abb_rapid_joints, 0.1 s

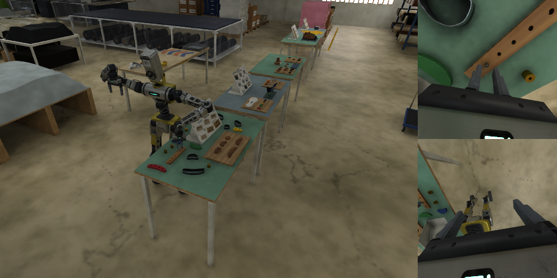R joints 129 47 -85 101 -55 115 -117, 348 -206 450, 0 0 -100, 0 -100 0, 110. L joints 57 86 -83 121 -105 70 72, 312 371 57, 0 0 -100, 58 -82 0, 24. Torso joints 486. Base. Camera 1828 1383 1313, -75 -37 -54, -44 90 1
T_ROB_R: MoveAbsJ [128.6,47.2,-85.3,101.3,-55.1,115.2,-116.6], vmax, fine, tool0;
T_ROB_R: g_MoveTo 110.0;
T_ROB_L: MoveAbsJ [57.5,85.9,-82.6,120.5,-105.3,69.8,72.3], vmax, fine, tool0;
T_ROB_L: g_MoveTo 24.4;
Set_torso [485.6];
Set_base [0.0,0.0,0.0];

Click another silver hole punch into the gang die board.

T_ROB_L: MoveAbsJ [57.3,85.9,-82.7,120.4,-105.5,69.5,72.3], vmax, fine, tool0;
Set_base [0.2,0.0,0.0];
